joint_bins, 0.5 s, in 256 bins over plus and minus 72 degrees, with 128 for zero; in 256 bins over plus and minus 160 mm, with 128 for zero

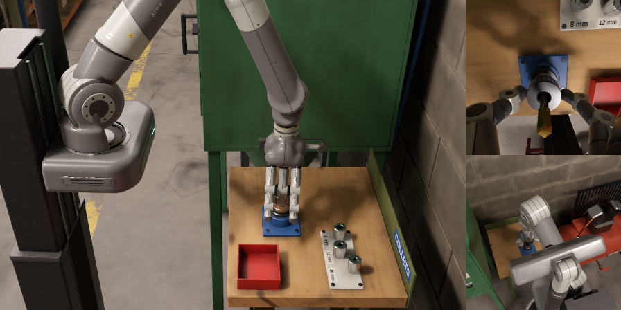R joints -29 35 -17 123 17 29 79, 486 107 110, 0 0 -100, -6 -100 0, 53, tips 0 -39 176, 30 125 157, 0 38 178, -30 125 157. Torso joints 906. Camera 420 -1082 1028, -4 82 -56, 100 5 0

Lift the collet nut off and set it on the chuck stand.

135 127 136 128 118 127 106 54 128 145 124 128 118 136 128 102 120 128 118 135 128
